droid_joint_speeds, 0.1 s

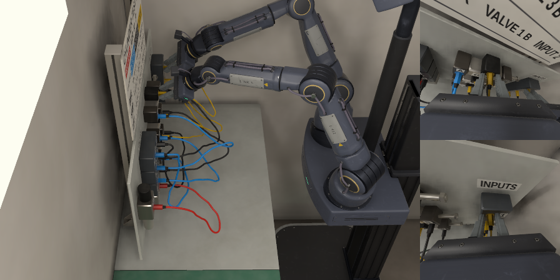R joints 2 28 10 82 -63 36 31, 675 -279 320, 73 -18 -66, -1 -97 26, 23. L joints -46 44 -29 64 1 32 32, 675 -55 382, 72 -29 -62, -1 -91 41, 23. Torso joints 570. Base. Camera 554 1254 1466, -2 -71 -71, -100 2 0

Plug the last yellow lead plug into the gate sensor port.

[-0.04, -0.15, 0.00, 0.14, 0.00, 0.04, 0.04, 0.79, -0.12, -0.15, -0.06, 0.16, -0.05, 0.00, 0.04, 0.79, 0.001, 0.000, 0.000, 0.00]
